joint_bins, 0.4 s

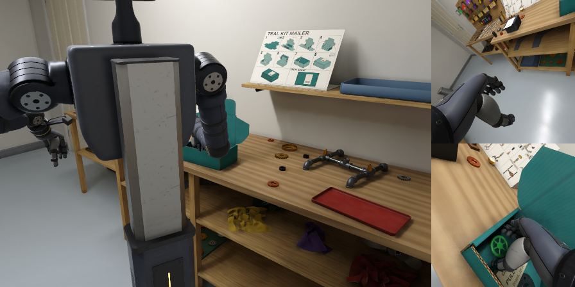R joints 20 18 0 76 -6 -68 40, 595 -413 812, 0 0 -100, 76 -65 0, 66, tips 15 6 124, 21 88 125, 4 87 125, -13 88 121, -27 89 109. L joints 35 66 -56 131 39 -61 45, 435 216 953, 0 0 -100, -94 35 0, 61, tips 15 -9 125, 21 -85 125, 4 -85 125, -13 -86 122, -27 -88 109. Torso joints 774. Base. Camera -782 169 1381, 84 -42 -33, -45 -89 -1

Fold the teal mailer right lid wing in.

134 135 128 165 136 86 121 178 128 128 128 128 128 128 128 128 128 128 128 128 128 128 128 128 128 128 128 128 128 128 163 128 128 128 128 128 128 128 128 128 128 128 128 128 128 128 128 128 128 128
